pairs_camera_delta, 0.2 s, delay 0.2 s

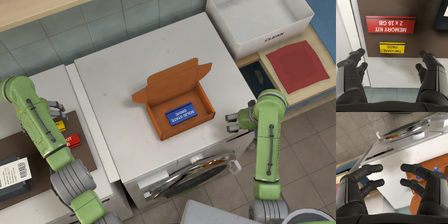R 253 46 1227, -12 25 96, -99 6 -14, 34, tips 19 -25 130, 18 25 130, -18 25 130, -18 -25 130. L -429 31 1243, -1 37 93, -92 37 -15, 122, tips 18 69 147, 18 -69 147, -18 -69 147, -18 69 147. Base. Camera 1274, 0 -37 -93

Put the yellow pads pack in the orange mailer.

R: rotation rx=+0.0 ry=-0.1 rz=+0.0 thumb thumb_x=+0 thumb_y=+0 thumb_z=+0 index index_x=+0 index_y=+0 index_z=+0 middle middle_x=+0 middle_y=+0 middle_z=+0 ring ring_x=+0 ring_y=+1 ring_z=+0 | L: position x=+0 y=+19 z=+47 rotation rx=-0.1 ry=+0.1 rz=+0.0 grip=-11 thumb thumb_x=+0 thumb_y=-6 thumb_z=+0 index index_x=+0 index_y=+5 index_z=+0 middle middle_x=+0 middle_y=+6 middle_z=+0 ring ring_x=+0 ring_y=-5 ring_z=+0 | base forward=+0 left=+0 turn_left=+0.0
